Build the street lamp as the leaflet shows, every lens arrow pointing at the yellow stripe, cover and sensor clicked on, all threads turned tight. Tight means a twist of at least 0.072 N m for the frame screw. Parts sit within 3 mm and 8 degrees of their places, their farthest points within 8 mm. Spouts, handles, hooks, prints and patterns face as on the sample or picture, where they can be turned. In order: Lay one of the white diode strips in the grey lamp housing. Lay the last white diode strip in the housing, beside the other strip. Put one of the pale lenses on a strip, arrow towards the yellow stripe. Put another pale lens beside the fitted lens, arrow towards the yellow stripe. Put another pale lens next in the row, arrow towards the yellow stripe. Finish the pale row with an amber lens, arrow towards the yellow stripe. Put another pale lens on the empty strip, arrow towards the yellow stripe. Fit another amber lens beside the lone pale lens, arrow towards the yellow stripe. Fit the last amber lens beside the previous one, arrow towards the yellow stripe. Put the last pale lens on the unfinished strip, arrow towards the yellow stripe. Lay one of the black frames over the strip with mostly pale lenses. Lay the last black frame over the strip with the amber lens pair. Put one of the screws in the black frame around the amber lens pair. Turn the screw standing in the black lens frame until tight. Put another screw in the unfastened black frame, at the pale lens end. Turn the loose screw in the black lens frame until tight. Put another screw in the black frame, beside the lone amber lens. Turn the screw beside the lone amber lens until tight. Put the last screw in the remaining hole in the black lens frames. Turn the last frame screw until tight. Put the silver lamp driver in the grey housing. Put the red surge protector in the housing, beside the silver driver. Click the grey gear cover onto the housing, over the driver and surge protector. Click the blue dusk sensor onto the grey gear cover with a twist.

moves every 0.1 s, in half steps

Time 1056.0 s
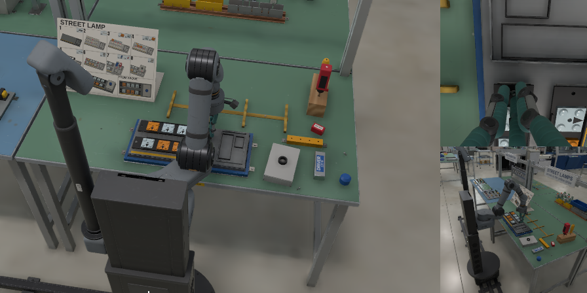C549 R498845565501600500567499426012e491729524

R502498499500458500500
R500500500500490500500
hold
R500500500
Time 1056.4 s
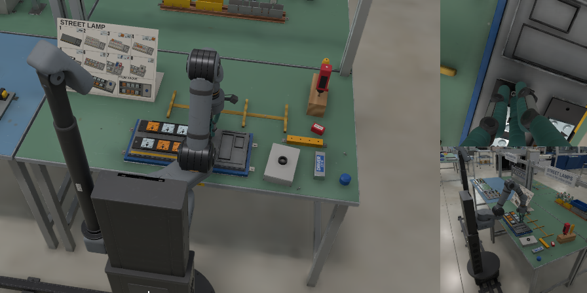C549 R498845565501600500580499440012e491729524

R500498500501500502488
R500500500
hold
hold
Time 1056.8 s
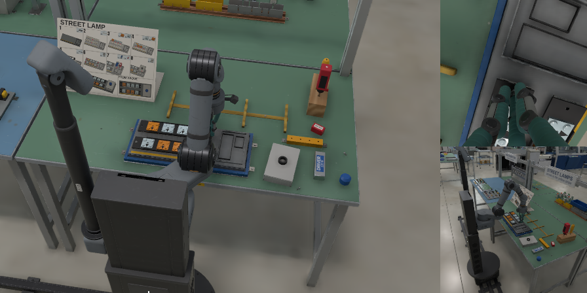C549 R498844565500600500580500441008e492729524

hold
hold
R500500500499526498500
R500500500499572498500
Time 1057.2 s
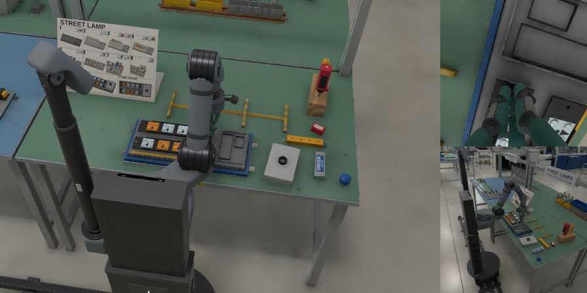C549 R498844565500600500576500434007e491729524

R500500500499604498500
R500500500502614499500
R500500500502616499500
R500502500500616500500
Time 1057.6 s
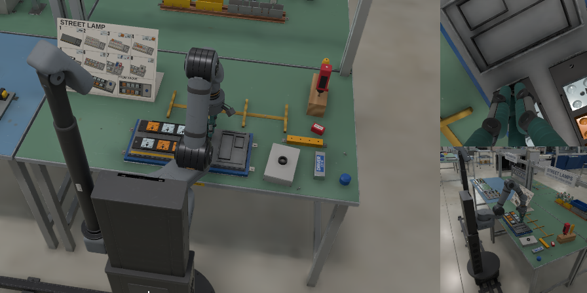C549 R498844565500600501504501400007e490728524

R500502500500616500500
R500502500499616498500
R500502500499616498500
R500502500500614500500
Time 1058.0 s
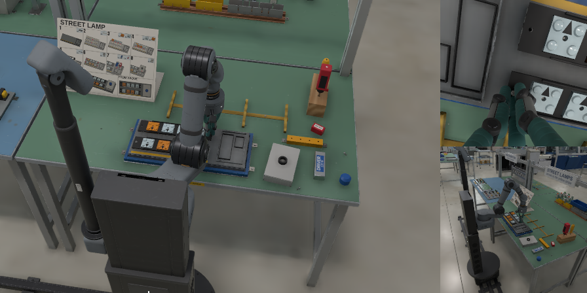C549 R498844565501600500426501433007e488727526

R500502500500614500500
R500502500500616500500
R500502500500616500500
R500502500501616497500
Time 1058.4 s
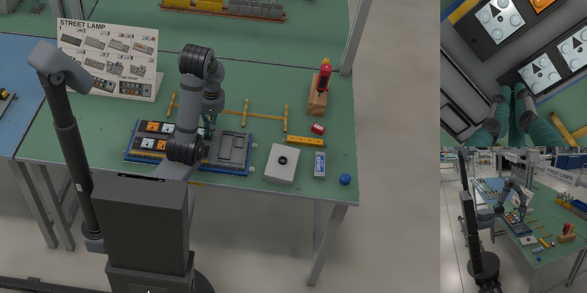C549 R498844565500600500401500514007e485727527

R498502501499616498500
R498502501500616500500
R498502501500614500500
R498502501502614499500
